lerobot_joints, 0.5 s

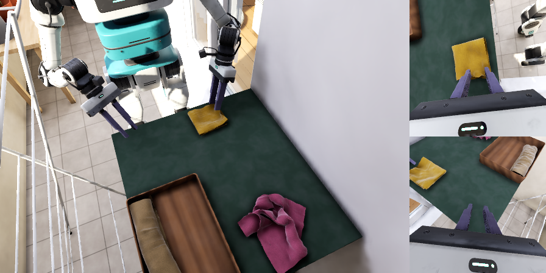R joints -4 24 -14 137 28 -84 4, 414 -143 69, 54 35 -77, 50 -87 -5, 33. L joints 6 32 -10 126 46 -99 -58, 397 199 42, 25 -31 -92, -97 -2 -25, 42. Torso joints 378. Base. Camera 1019 -74 784, -54 19 -82, 38 93 -3
{"right_j1.pos": -3.5, "right_j2.pos": 24.4, "right_j3.pos": -13.8, "right_j4.pos": 136.7, "right_j5.pos": 27.8, "right_j6.pos": -83.9, "right_j7.pos": 3.9, "right_grip.pos": 26, "left_j1.pos": 6.0, "left_j2.pos": 31.8, "left_j3.pos": -10.2, "left_j4.pos": 126.4, "left_j5.pos": 46.5, "left_j6.pos": -98.8, "left_j7.pos": -57.8, "left_grip.pos": 33, "t1.pos": 377.9, "forward.pos": 0.0, "left.pos": 0.0, "turn_left.pos": 0.0}

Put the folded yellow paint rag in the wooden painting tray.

{"right_j1.pos": -3.5, "right_j2.pos": 24.4, "right_j3.pos": -13.8, "right_j4.pos": 136.7, "right_j5.pos": 27.8, "right_j6.pos": -83.9, "right_j7.pos": 3.9, "right_grip.pos": 26, "left_j1.pos": 3.8, "left_j2.pos": 28.9, "left_j3.pos": -6.9, "left_j4.pos": 130.1, "left_j5.pos": 42.4, "left_j6.pos": -98.5, "left_j7.pos": -46.2, "left_grip.pos": 33, "t1.pos": 377.9, "forward.pos": -0.2, "left.pos": 0.0, "turn_left.pos": 0.0}
